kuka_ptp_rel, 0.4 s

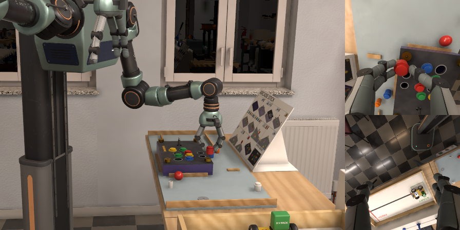R joints 28 97 125 -67 109 127, 330 -400 534, 0 0 -100, 0 100 0, 126, tips 0 -75 146, 12 74 147, -12 74 147. L joints 0 15 105 15 -105 33, 417 305 114, 0 0 -100, -87 -49 0, 26, tips 0 22 145, 12 -21 146, -12 -22 146. Torso joints 906. Base. Camera 802 -1376 649, -30 93 -23, 95 31 2

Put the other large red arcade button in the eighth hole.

R: PTP_REL {A1 -0.71, A2 1.11, A3 -0.07, A4 0.36, A5 -1.10, A6 -0.47}
L: PTP_REL {A1 -14.55, A2 -2.58, A3 14.01, A4 -3.14, A5 0.72, A6 -0.98}
L: GRIP(11.0)
